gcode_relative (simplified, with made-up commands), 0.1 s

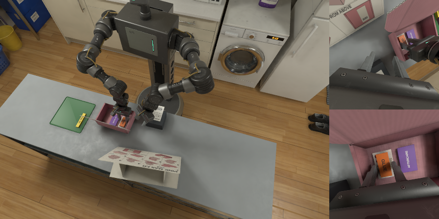R 554 29 47, 30 3 -95, 10 -99 0, 43. L 550 181 164, 24 -32 -92, -53 -84 15, 50. Base. Camera 949 548 1261, -42 -21 -88, -41 91 -2

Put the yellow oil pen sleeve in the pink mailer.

T1 G91 G1 X0.0 Y-0.5 Z18.4 A0.0 B0.0 C0.0 S42.0
